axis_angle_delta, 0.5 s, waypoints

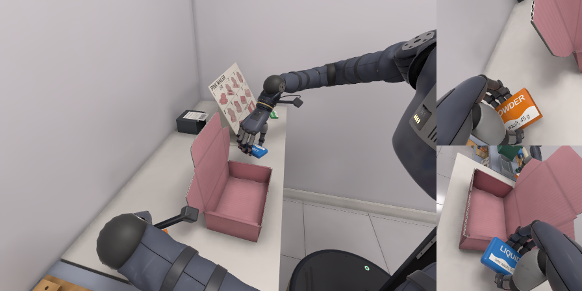R 476 -157 110, 1 3 -100, 49 87 3, 47, tips 16 15 124, 21 77 126, 4 77 125, -13 77 121, -27 73 109. L 660 244 74, 1 -2 -100, -67 74 -2, 51, tips 15 -14 124, 21 -80 125, 4 -80 125, -12 -80 121, -27 -76 109. Base. Camera 413 461 543, 25 -79 -56, -96 -28 -4

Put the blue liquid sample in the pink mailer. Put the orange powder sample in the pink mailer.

right position: 0.9 10.1 0.0; rotation: -0.01 -0.01 1.00 21.3; gripper: 3.2; thumb: -0.1 1.8 -0.3; index: 0.0 -1.0 -0.1; middle: 0.0 -0.6 -0.1; ring: 0.0 -0.2 0.0; little: 0.0 0.0 0.0
left position: 0.0 0.0 0.0; gripper: 3.7; thumb: -0.1 -1.8 -0.3; index: 0.0 1.0 -0.1; middle: 0.0 0.6 -0.1; ring: 0.0 0.2 0.0; little: 0.0 0.0 0.0
base: 0.0 0.0 0.0
